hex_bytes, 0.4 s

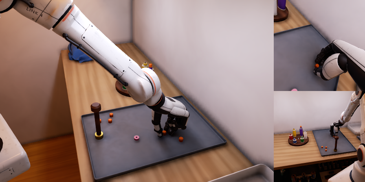R 113 578 635, -2 100 -1, 82 2 57, 19, tips 22 46 177, 34 86 178, 9 86 177, -14 57 94, -30 55 85. Base. Camera 603, 0 53 85, 100 -1 0

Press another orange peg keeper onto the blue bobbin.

800800800800800800F027FF84D7FF8007CA80C8007CC80D800800800800800800800800800
